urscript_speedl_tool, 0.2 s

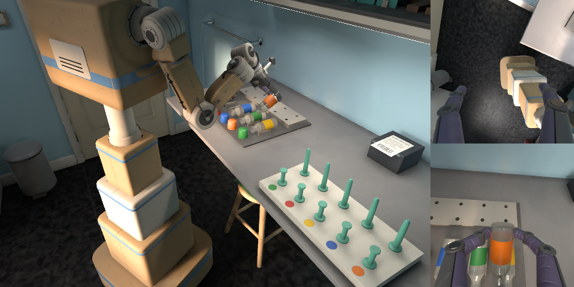R 215 537 1086, 56 80 21, 44 -7 -90, 35, tips 0 -26 145, 0 26 146. L -394 471 1352, 0 100 0, 79 0 -61, 126, tips 0 75 146, 0 -74 147. Base. Camera 671, -2 57 82, 100 4 0

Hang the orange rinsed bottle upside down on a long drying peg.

speedl(in_tool([0.031, 0.235, 0.003, -0.08, 0.50, 0.08]), a=5) # right
rq_move(213) # right
set_thumb([0.000, 0.000, 0.000]) # right
set_index([0.000, 0.000, 0.000]) # right
speedl(in_tool([0.000, 0.000, 0.000, 0.00, 0.00, 0.00]), a=5) # left
rq_move(0) # left
set_thumb([0.000, 0.000, 0.000]) # left
set_index([0.000, 0.000, 0.000]) # left
set_base([0.000, 0.000, 0.00])
